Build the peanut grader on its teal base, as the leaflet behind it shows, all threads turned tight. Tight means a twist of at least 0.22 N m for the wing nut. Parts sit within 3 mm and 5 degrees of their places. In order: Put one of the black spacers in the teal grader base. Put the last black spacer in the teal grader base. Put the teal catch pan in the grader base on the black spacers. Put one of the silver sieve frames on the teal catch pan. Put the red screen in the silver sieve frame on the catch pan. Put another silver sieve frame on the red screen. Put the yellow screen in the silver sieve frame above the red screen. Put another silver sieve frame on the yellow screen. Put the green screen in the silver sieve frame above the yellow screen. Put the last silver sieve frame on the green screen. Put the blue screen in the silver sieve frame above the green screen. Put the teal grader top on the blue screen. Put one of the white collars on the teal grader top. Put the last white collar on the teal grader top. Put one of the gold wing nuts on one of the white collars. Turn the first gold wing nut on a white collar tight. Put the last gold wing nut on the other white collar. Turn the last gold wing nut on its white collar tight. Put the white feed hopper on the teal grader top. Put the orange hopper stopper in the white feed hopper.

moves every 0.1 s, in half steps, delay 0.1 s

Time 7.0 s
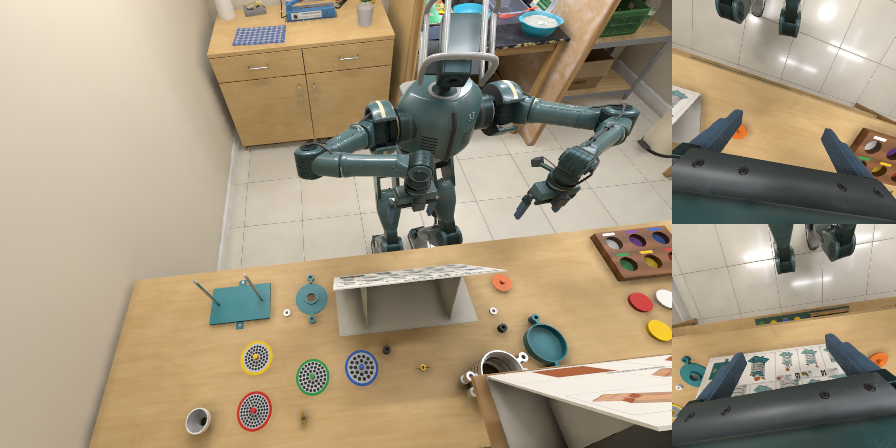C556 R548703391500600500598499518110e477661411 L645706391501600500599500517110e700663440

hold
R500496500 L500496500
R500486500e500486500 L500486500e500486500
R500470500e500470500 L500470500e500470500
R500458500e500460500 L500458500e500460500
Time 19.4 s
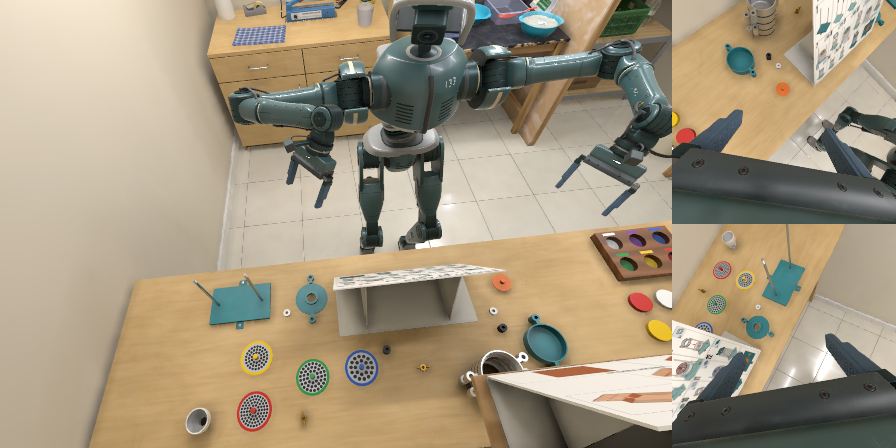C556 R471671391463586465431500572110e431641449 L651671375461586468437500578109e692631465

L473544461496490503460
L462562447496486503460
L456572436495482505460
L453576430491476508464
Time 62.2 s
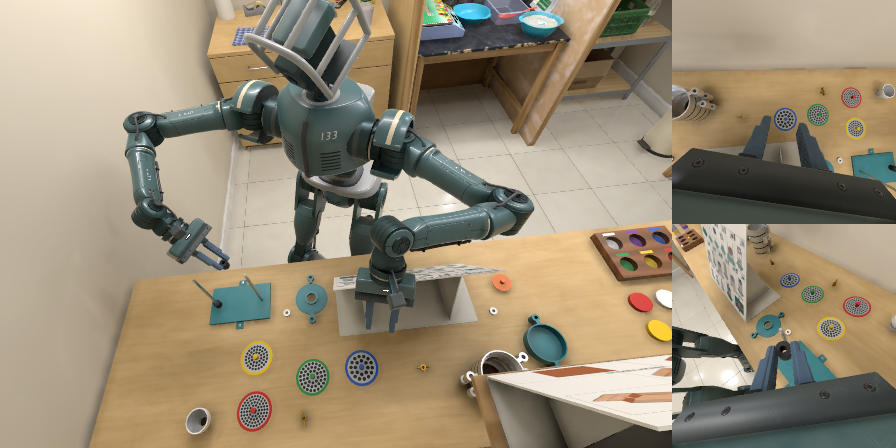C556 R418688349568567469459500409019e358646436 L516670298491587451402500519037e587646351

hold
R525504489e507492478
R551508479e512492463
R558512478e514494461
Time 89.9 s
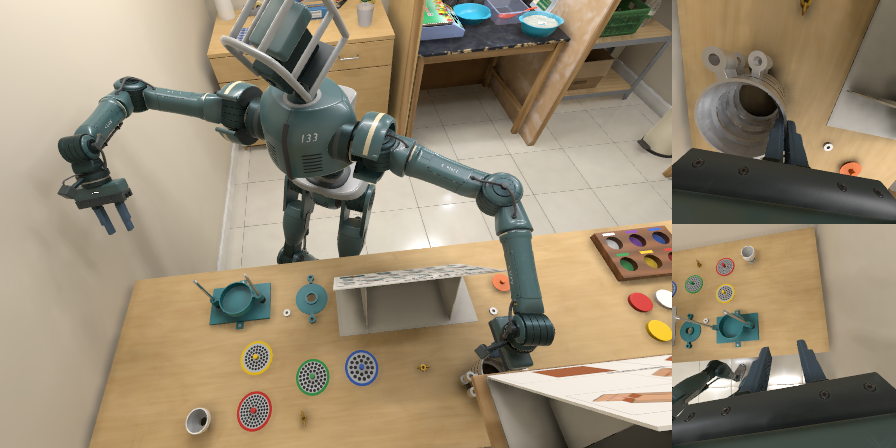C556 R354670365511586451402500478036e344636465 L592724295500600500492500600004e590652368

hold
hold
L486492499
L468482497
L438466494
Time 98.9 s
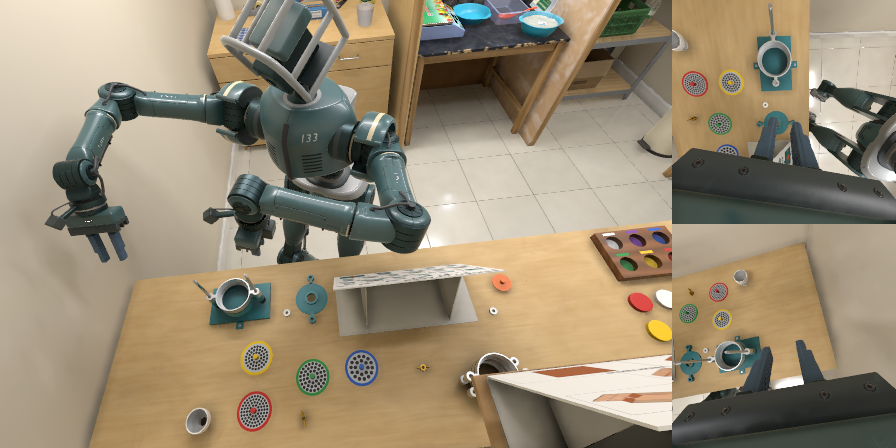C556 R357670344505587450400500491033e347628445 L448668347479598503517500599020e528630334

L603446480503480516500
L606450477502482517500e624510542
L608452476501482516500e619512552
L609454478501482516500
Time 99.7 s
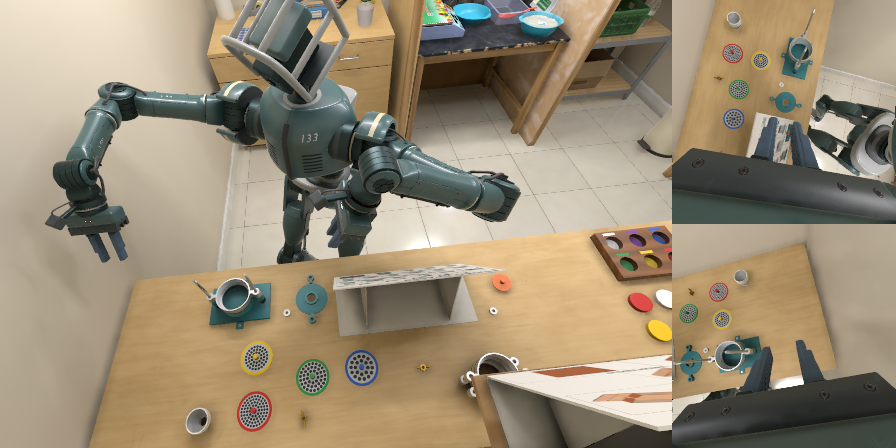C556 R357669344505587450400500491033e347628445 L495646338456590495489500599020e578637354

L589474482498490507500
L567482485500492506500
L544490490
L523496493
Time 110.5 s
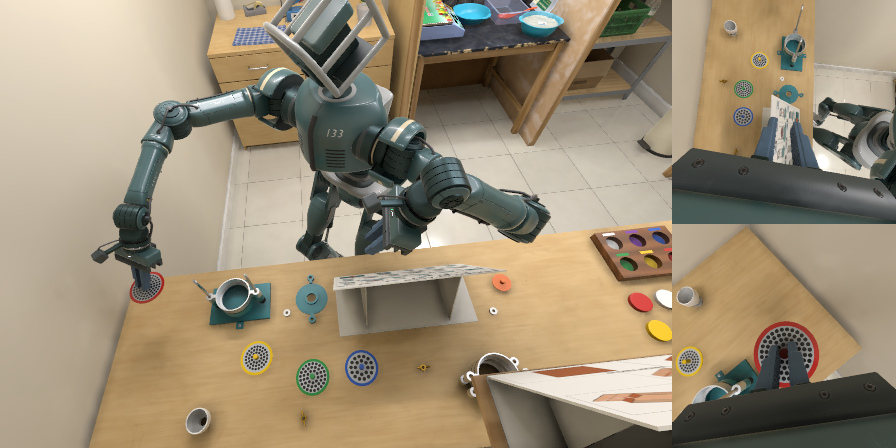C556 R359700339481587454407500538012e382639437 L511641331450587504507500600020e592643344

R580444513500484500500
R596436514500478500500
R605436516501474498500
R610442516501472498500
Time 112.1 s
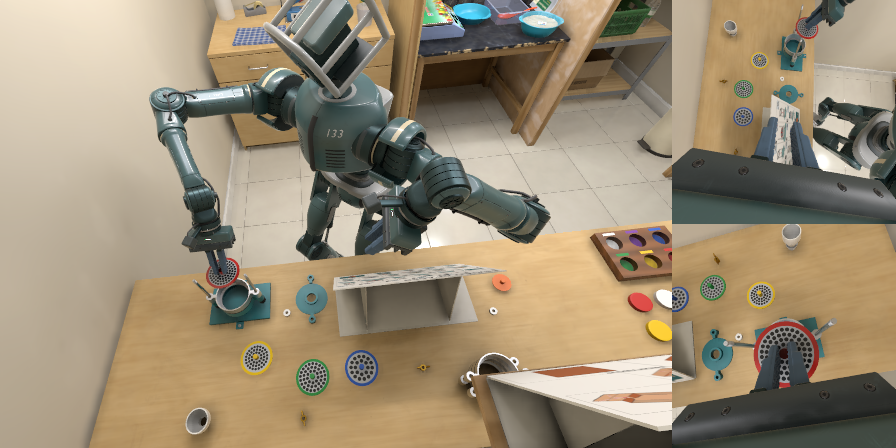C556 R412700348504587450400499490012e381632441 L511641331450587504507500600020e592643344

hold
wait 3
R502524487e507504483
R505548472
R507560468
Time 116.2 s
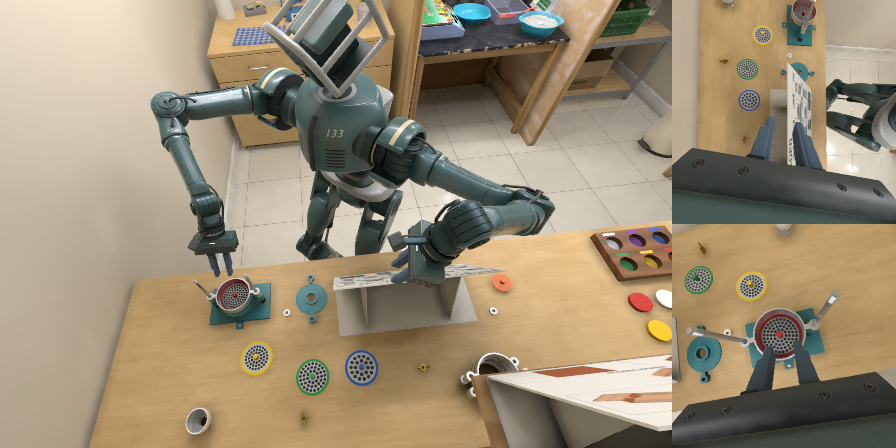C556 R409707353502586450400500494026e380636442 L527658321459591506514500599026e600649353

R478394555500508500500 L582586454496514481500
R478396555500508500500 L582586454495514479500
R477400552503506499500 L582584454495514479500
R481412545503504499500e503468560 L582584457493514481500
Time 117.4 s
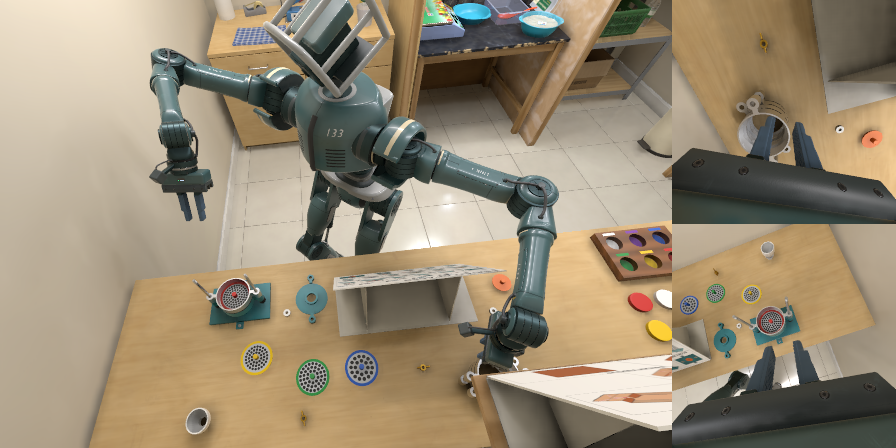C556 R401670373499586450400500502026e378621471 L584714293498600501542499591026e607651363

L569544501
L548530504
L529518503
L513508502
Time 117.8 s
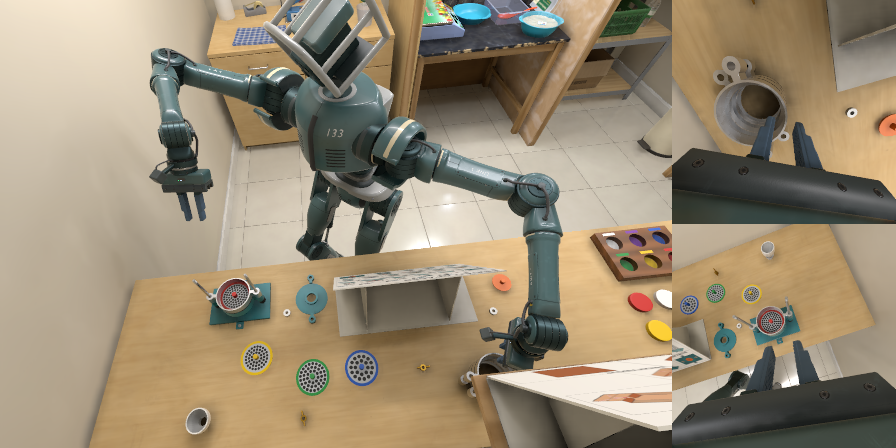C556 R402670373499586450400500502026e378621471 L597723293500600500543500590026e608650365

hold
hold
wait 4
L498508499500498500500
L497516501500494500500
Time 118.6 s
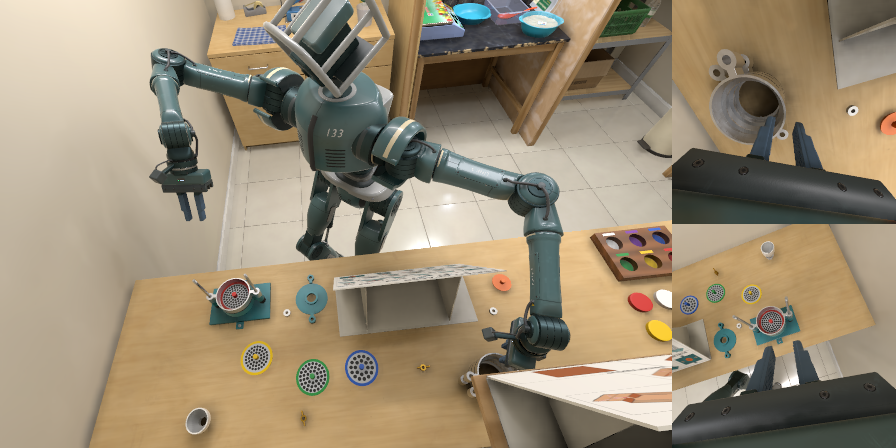C556 R401670373499586450400500502026e378621471 L598724293500600500542500591026e608650365

L497524501
L497528501498498499500
L500524500
L500514500
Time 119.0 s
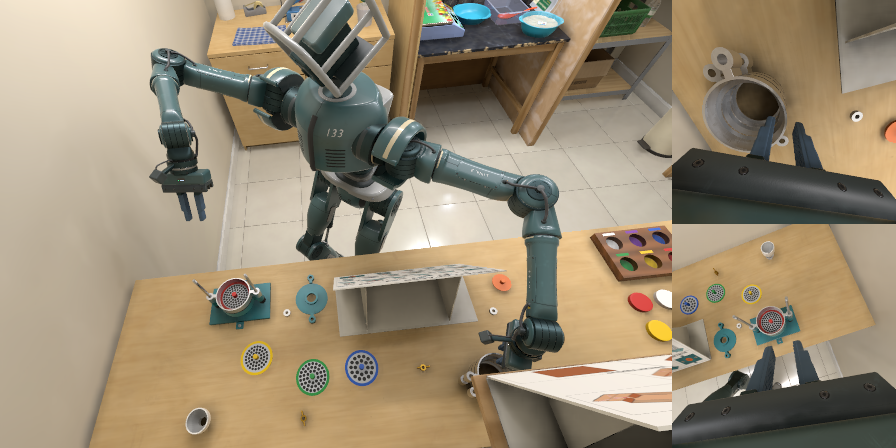C556 R401670373499586450400500502026e378621471 L598729293500600500540500592026e607650364

L500506500
hold
hold
L500500500502500501474
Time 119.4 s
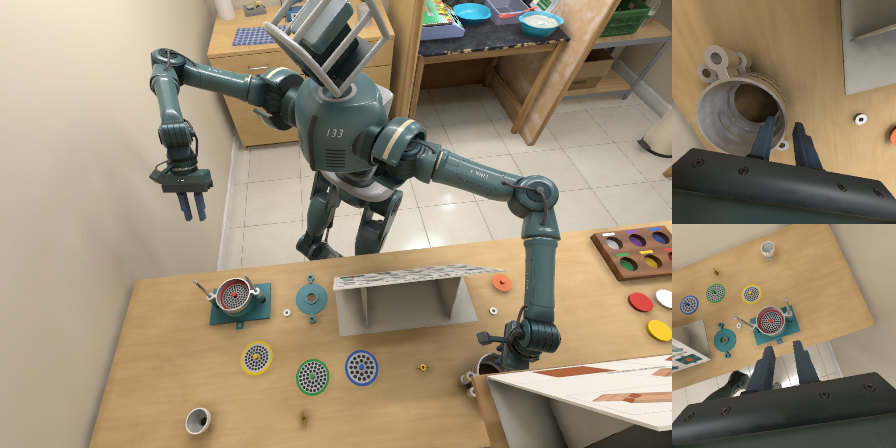C556 R401670373499586450400500502026e378621471 L598731293500600500540500592026e607650364

hold
hold
hold
hold
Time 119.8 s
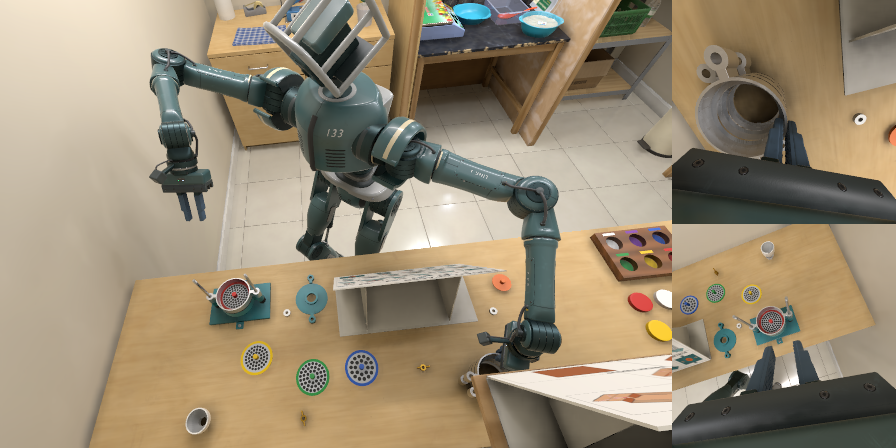C556 R401670373499586450400500502026e378621471 L598731293500600500540500592004e607651363

hold
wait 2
R495500514 L488492499
R489500531501498498500 L469482499e497506501
R478500555501494498500 L438466495e497506493
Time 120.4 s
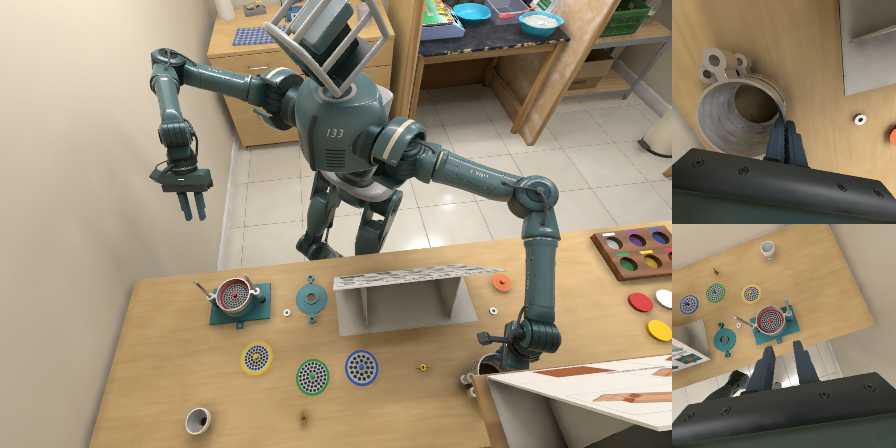C556 R401670374499586450400500502026e378621472 L597730293500600500540500592003e607650363

R469500578500490500500 L415454491498500499500e493502486
R463500594500488500500 L399452492
R465500595503488499500 L392458495
R471500579503490499500 L391464497
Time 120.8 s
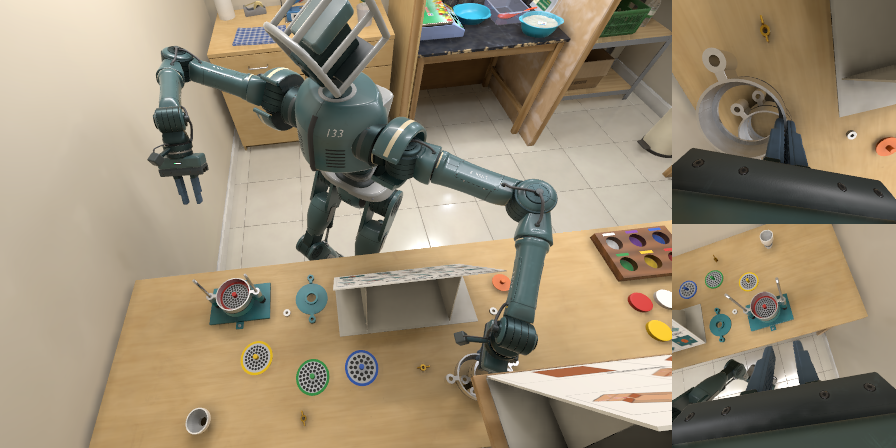C556 R395670390503586450400500495026e377629489 L580722292500600500540500592003e605651360

R476500564500492500500 L389464497500498500500
R483500544 L386464501
R489500527 L388466504
R495500511 L387468506
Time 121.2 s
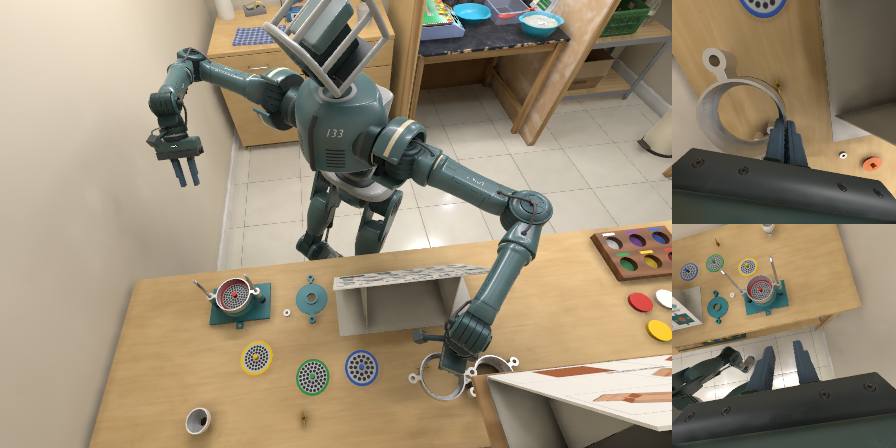C556 R390670404505586450401500489026e380638504 L555714292501600500539499592003e599651351

L388466509
R500502500 L390466510499498502500
Re500500500 L390466513e440488453
L388468516e435484454
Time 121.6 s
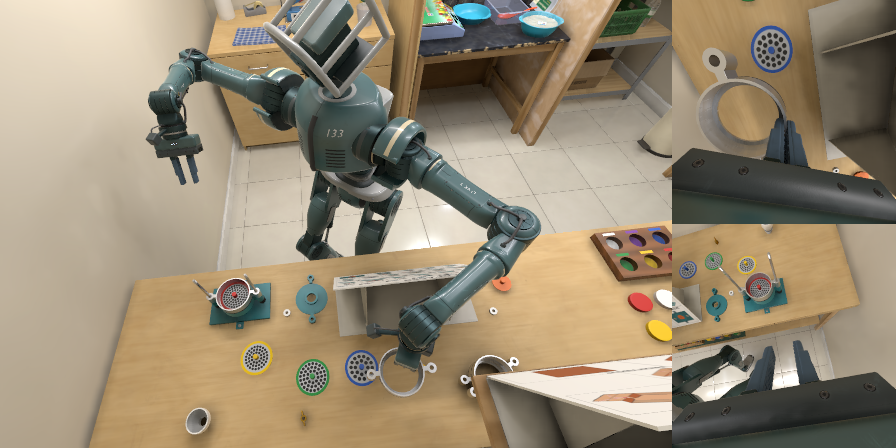C556 R390670405505586450401500490026e380638505 L530706294500600500538500593003e588650341

L390468517498498499500e426482455
L392470521e428486461
R500498500500498500500 L389468524
L390470527
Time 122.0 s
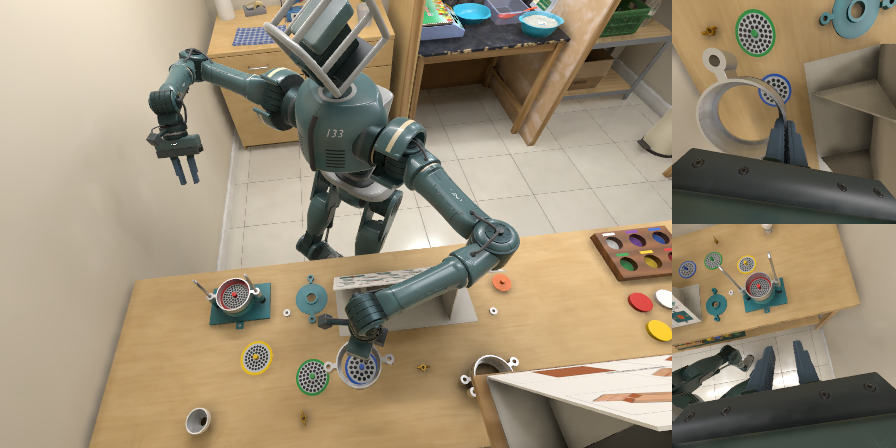C556 R390670405505587450401500490026e380638505 L506699298501600500537500593003e572647331

L392470528499498502500
L391470530
L393470534
L392470538e408478493
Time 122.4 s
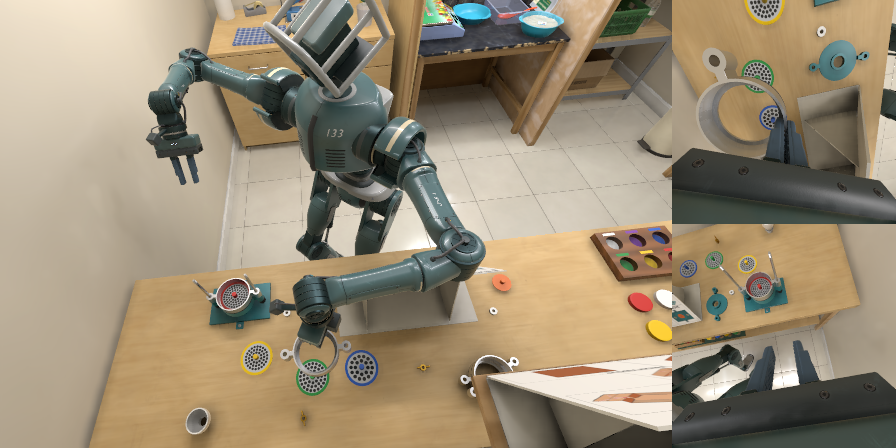C556 R390670405506587450401500489026e380638505 L481693304500600500536500593003e553644325

L393472541e403476500
L396474543499498502500
L397476546
L399478550
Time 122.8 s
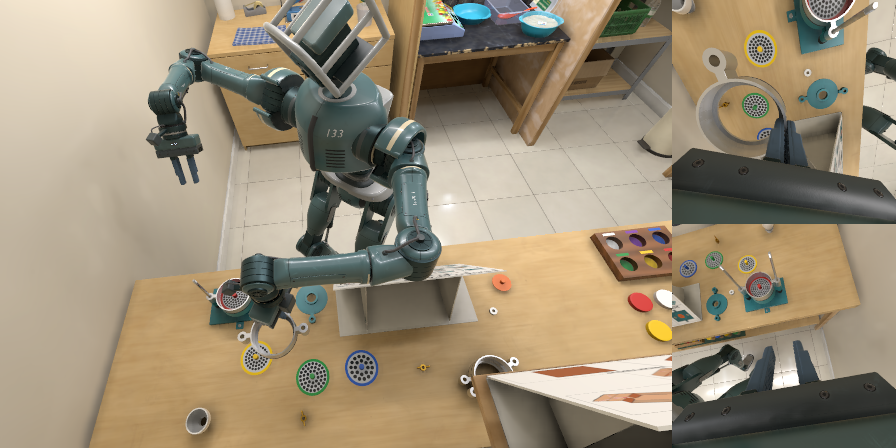C556 R390670405506587450401500489026e380638505 L457687313500600500535500594003e531640325

L398478554
L400482558497498501500
L403486562
L408492566
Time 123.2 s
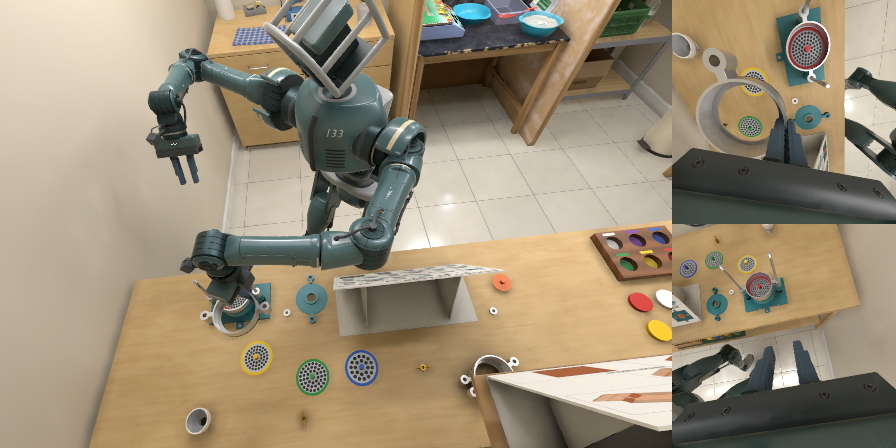C556 R390670405506587450401500489026e380638505 L435682325500600500534500594003e509637331

L414500567
L430514561
L450526549
R500500500 L474528528
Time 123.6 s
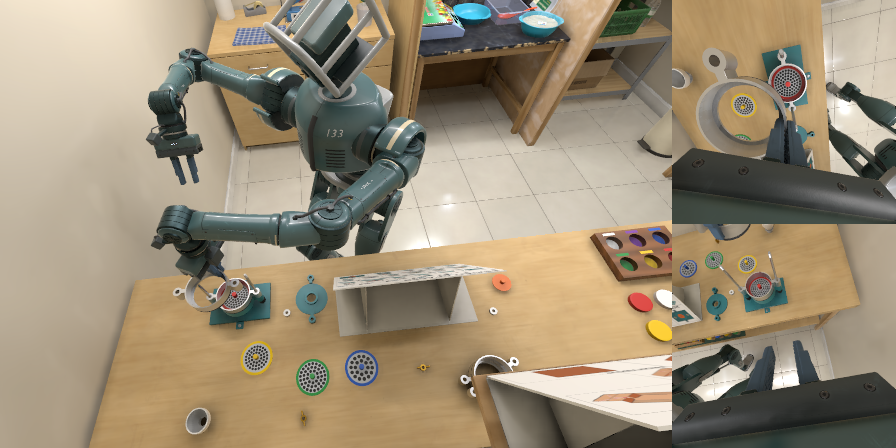C556 R389670405506587450401500489026e380638505 L416683340500600500534500594003e491637342

L491524510
L498514503
hold
hold
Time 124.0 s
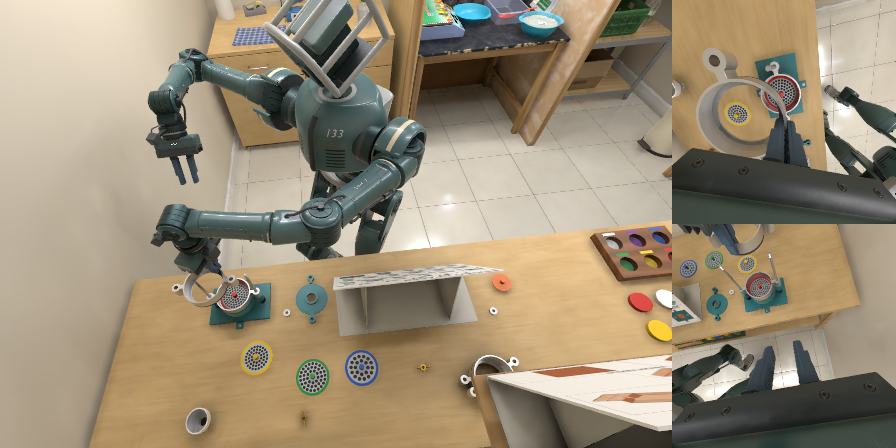C556 R389670405506587450401500489026e380638505 L413688344500600500534500594003e487639344

hold
hold
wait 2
L507506519500502500500
L516512537500504500500
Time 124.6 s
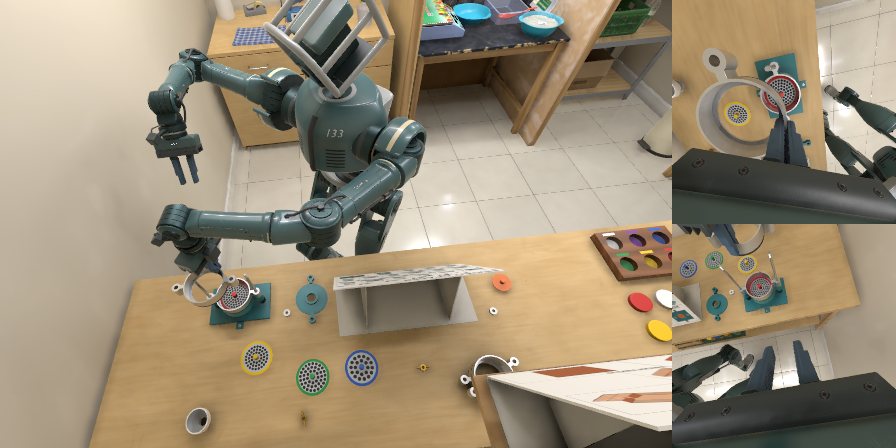C556 R389670405506586450401500489026e380638505 L413688344500600500534500594003e487639344

L519516544500504500500
L516518537500504500500
L509518523
L501516506
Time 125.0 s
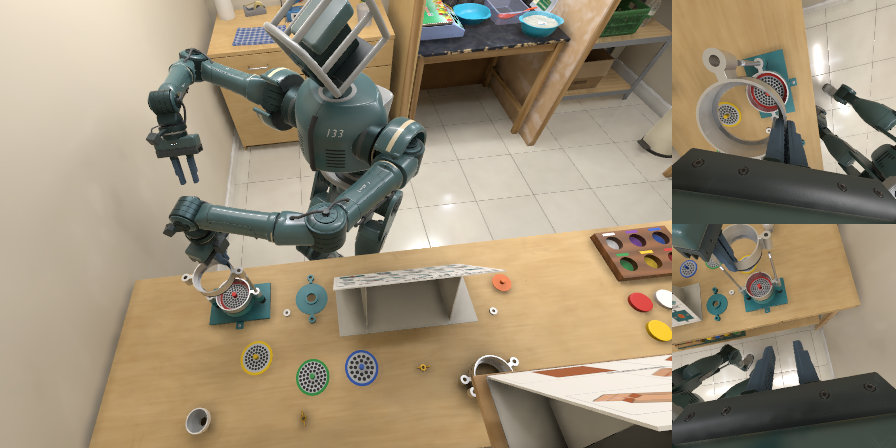C556 R389670405506586450401500489026e380638505 L416691352500600500537500593003e490641342

L500514500
L500512500
hold
hold
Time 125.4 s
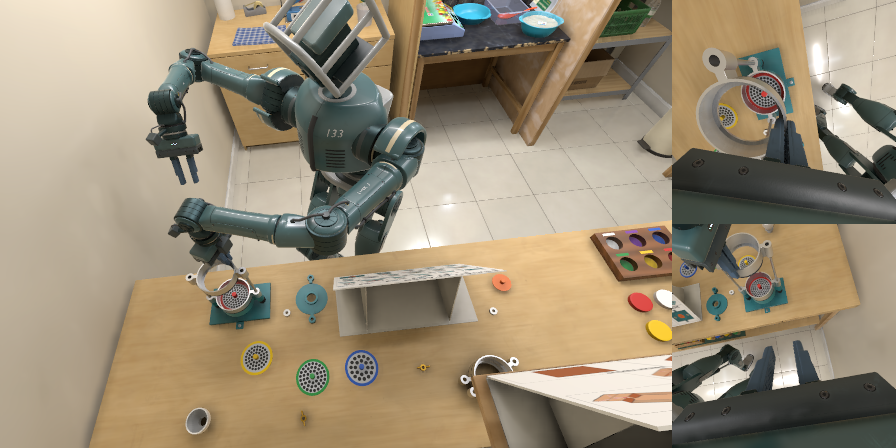C556 R389670405506586450401500489026e380638505 L416695353500600500537500593003e490642341

hold
L500514500
L500532500
L500556500
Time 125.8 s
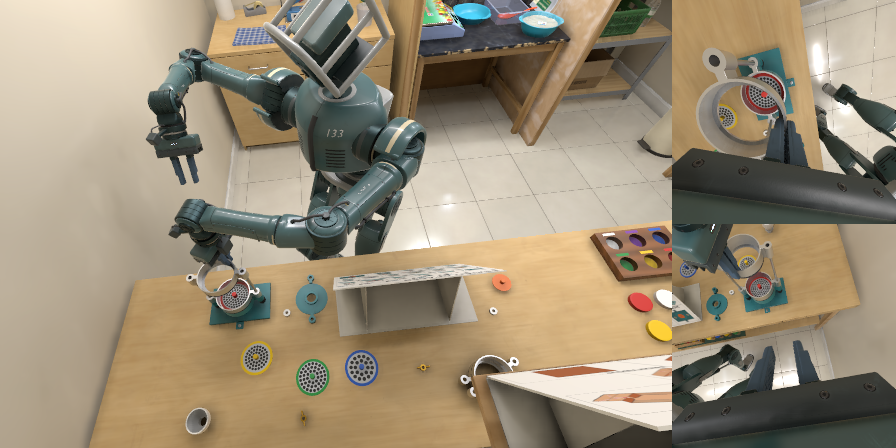C556 R389670405506586450401500489026e380638505 L416696353500600500537500593003e490643341

L498574499
L500578500
L500574500
L500562500
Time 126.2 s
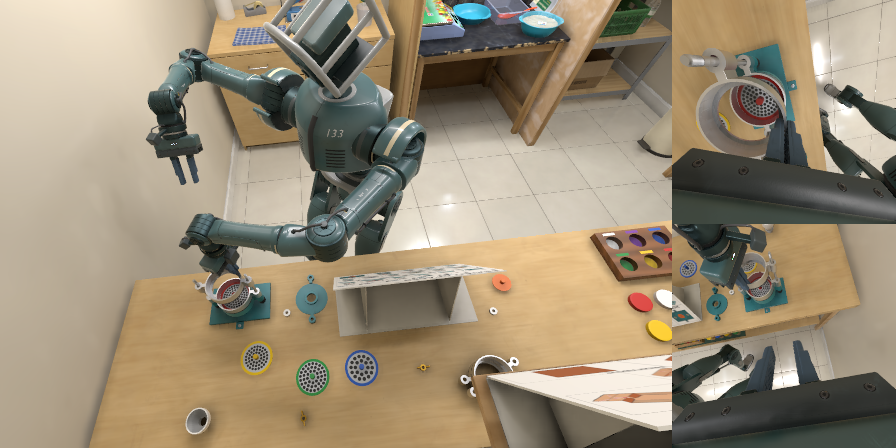C556 R389670405506586450401500489026e380638505 L416711353500600500537500593003e490651341

L500548500
L500530500
L500518500
L500508500
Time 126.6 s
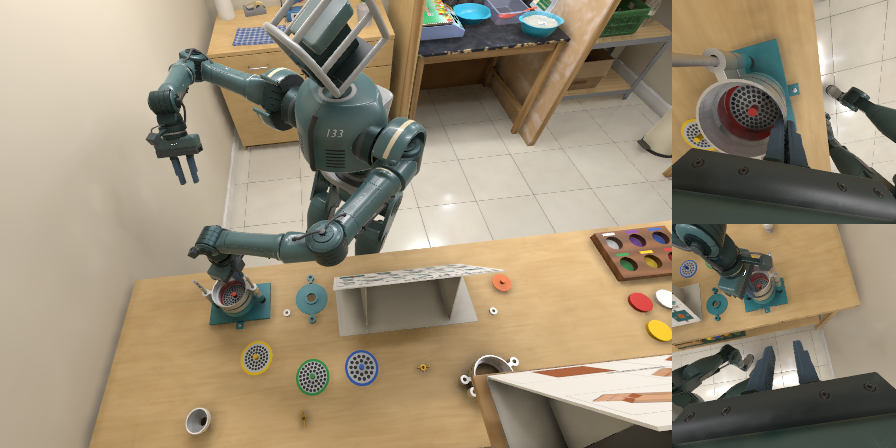C556 R389670405506586450401500489026e380638505 L416722353500600500537500593003e489657342

hold
L500502500
hold
L500500500500500500500
hold
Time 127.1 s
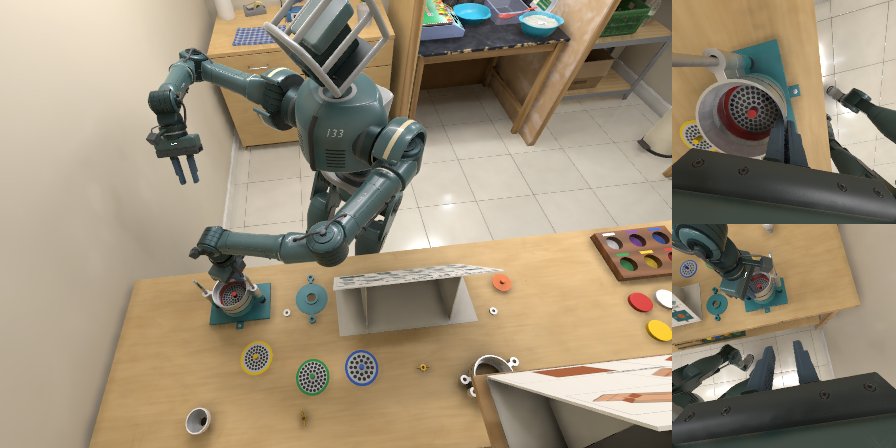C556 R390670405506586450401500489026e380638505 L416723353499600500537500593003e490657342

hold
hold
L500500500500500500517
hold
L500502500499500497500
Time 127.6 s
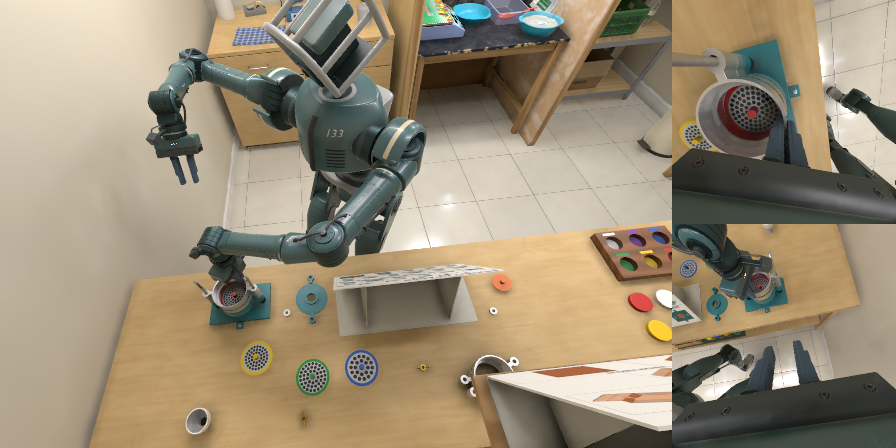C556 R389670405506586450401500489026e380638505 L416723353499600500537500593008e490657341

hold
hold
hold
L500498500
L500484500
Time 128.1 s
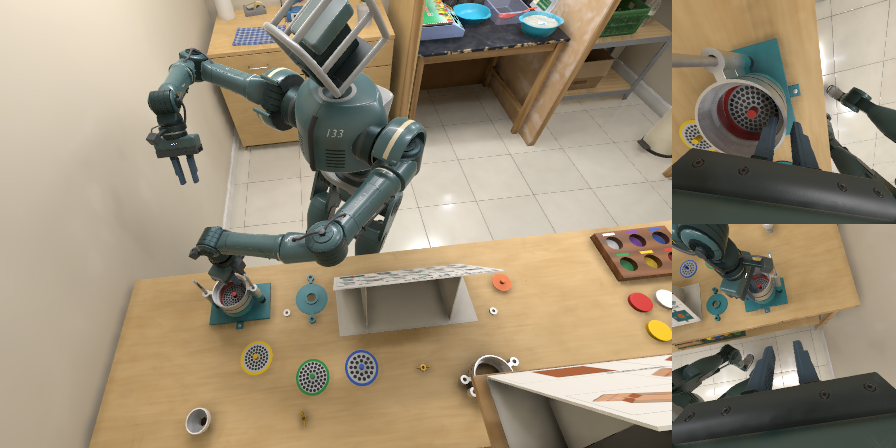C556 R389670405506586450401500489026e380638505 L416723353500600500537500593020e489657342

L500464500
L505434496502498501500
L513408492502496504500
L524392482503492507500
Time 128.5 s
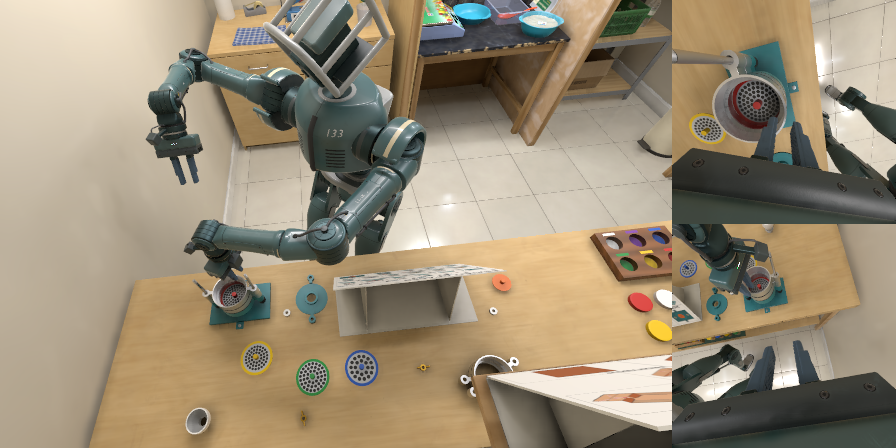C556 R389670405506586450401500489026e380638505 L417712353499600501536500593020e490653341

L534390475503486509500
L546396464505482513500
L558404457504480515500
L568418452503478517500
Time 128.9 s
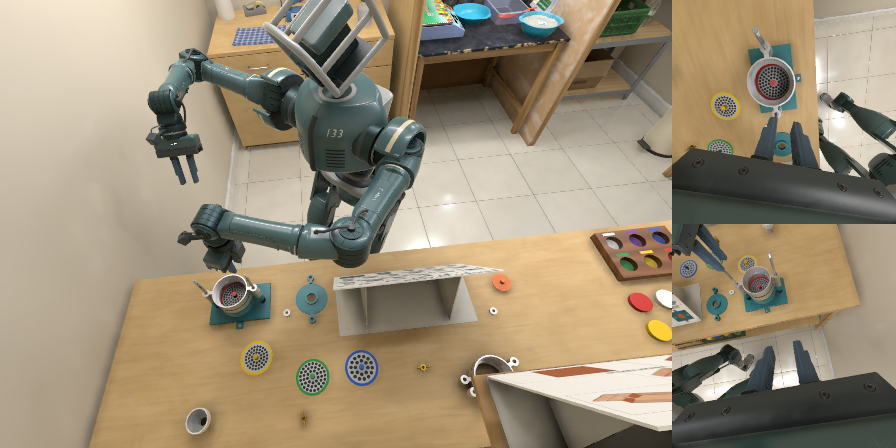C556 R389670405506586450401500489026e380638505 L426689346490599503526500597020e502642333

L576426445505476518500
L582440439505476518500
L587448436502476518500
L589456432501476520500
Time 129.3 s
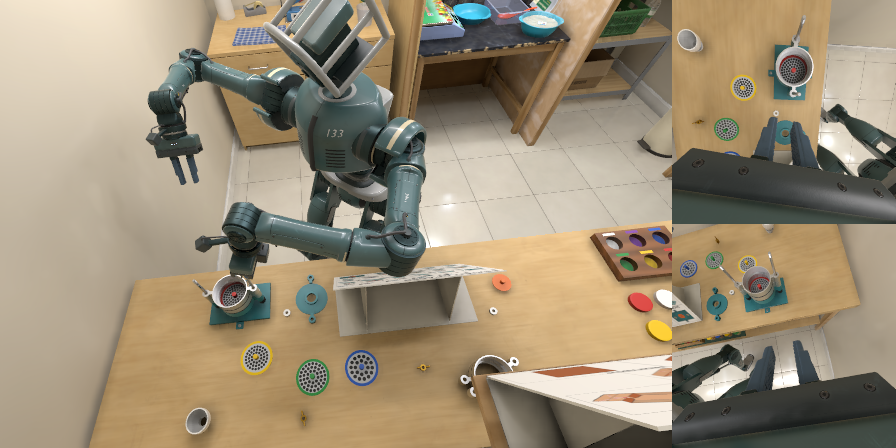C556 R389670405506586450401500489026e380639505 L443673334475597502508500600020e526637326

L592464432501476520500
L593474430500476517500
L596480430499478516500e615510519
L596490430497480515500
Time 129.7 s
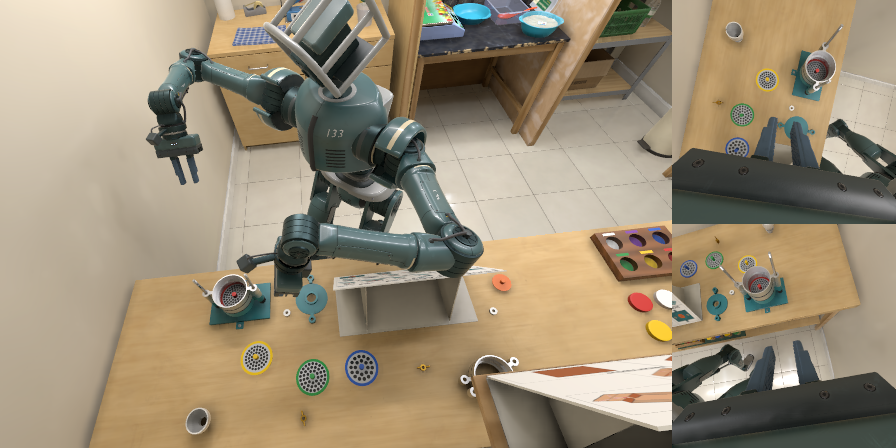C556 R389670405506586450401500489026e380639505 L463666318461592496490500599020e552640325

L596498429497482515500
L585510439498486511500
L571518449499488509500
L545522465499492504500
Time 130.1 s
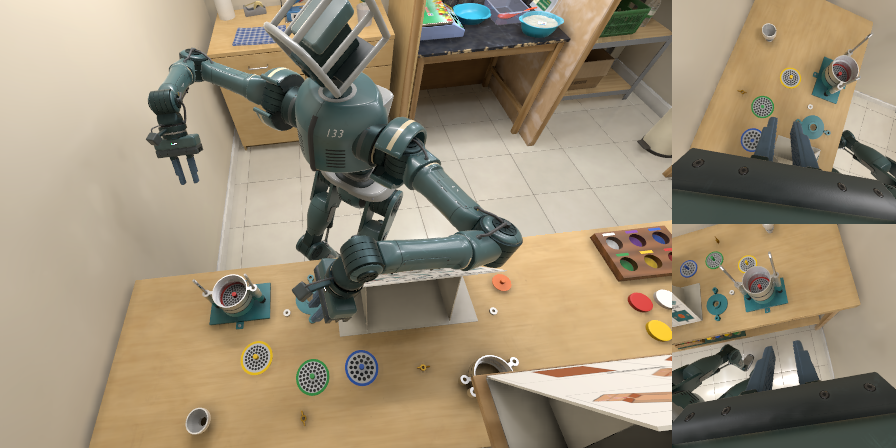C556 R390670405506586450401500489026e380638505 L483666304453587489477500597020e574644332

L523522484
L509514494
hold
L500500500
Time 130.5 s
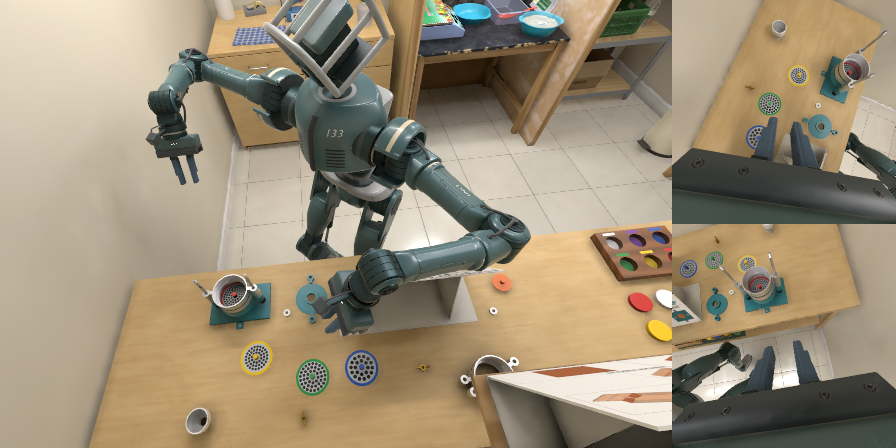C556 R389670405506586450401500489026e380638505 L488670300452587488475500597020e580646335

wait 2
B497503506
B492510519
B486519533
B481525544
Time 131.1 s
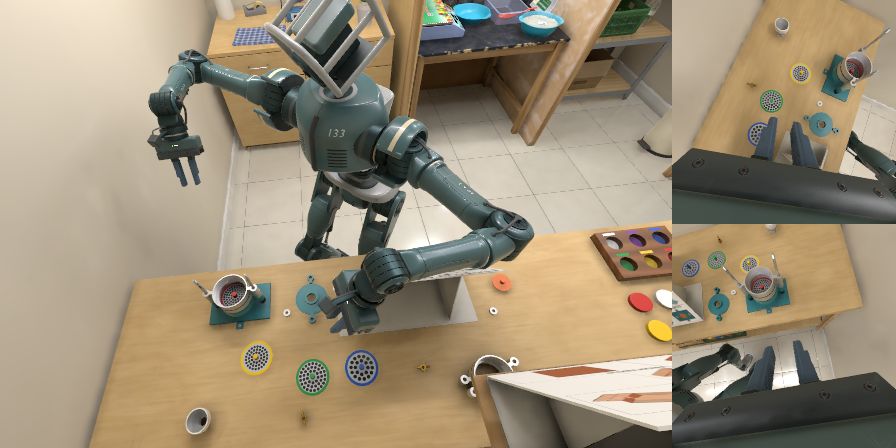C556 R392670403507586450401500486026e381638502 L493670300453587486473500596020e585646337

B477528550
L502500501499500502500 B477527551
B480525546
B484520537
